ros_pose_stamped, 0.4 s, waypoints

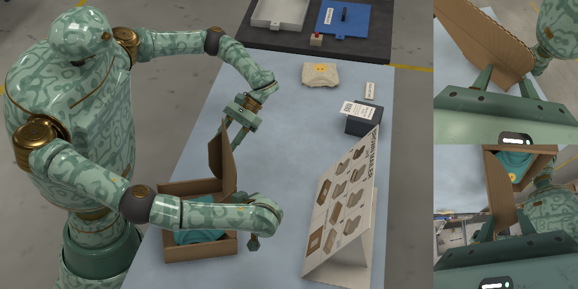R 515 -102 240, -59 58 -56, -68 -73 -4, 47. L 427 125 244, -38 -64 -66, -85 53 -3, 55. Base. Camera 829 -1092 1366, -25 71 -66, 95 32 -1
right_pose: {position: {x: 0.5149, y: -0.1024, z: 0.2398}, orientation: {x: -0.826, y: 0.316, z: 0.427, w: 0.188}}
right_gripper: {position: 0.0471}
left_pose: {position: {x: 0.4270, y: 0.1249, z: 0.2445}, orientation: {x: 0.435, y: -0.802, z: 0.211, w: 0.351}}
left_gripper: {position: 0.0548}
base: {forward: 0.0000, left: 0.0000, turn_left: 0.000}

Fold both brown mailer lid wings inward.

right_pose: {position: {x: 0.5084, y: -0.0891, z: 0.2393}, orientation: {x: -0.826, y: 0.313, z: 0.430, w: 0.188}}
right_gripper: {position: 0.0458}
left_pose: {position: {x: 0.4293, y: 0.1200, z: 0.2450}, orientation: {x: 0.437, y: -0.801, z: 0.216, w: 0.347}}
left_gripper: {position: 0.0526}
base: {forward: -0.0002, left: 0.0000, turn_left: 0.000}
